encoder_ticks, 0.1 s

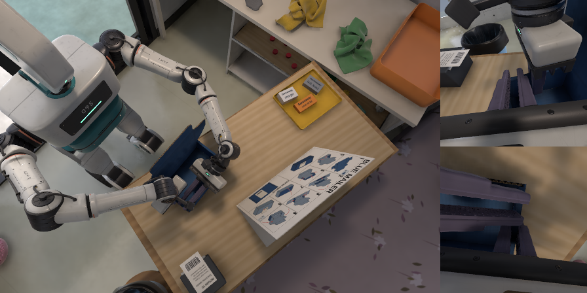R joints 114 11 -123 75 -58 72 55, 525 -66 34, 0 1 -100, -6 -100 -1, 9. L joints 82 17 -78 52 -43 69 -78, 573 -62 103, -13 -88 -47, -99 16 -4, 15. Torso joints 210. Base. Camera 698 -98 1113, -13 27 -95, 82 57 5
3350,2175,651,2899,1392,2865,2671,9,2976,2244,1155,2641,1560,2830,1166,15,210,0,0,2048

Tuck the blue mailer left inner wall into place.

3352,2176,653,2898,1395,2869,2669,8,2979,2244,1160,2644,1552,2833,1178,14,208,0,0,2048
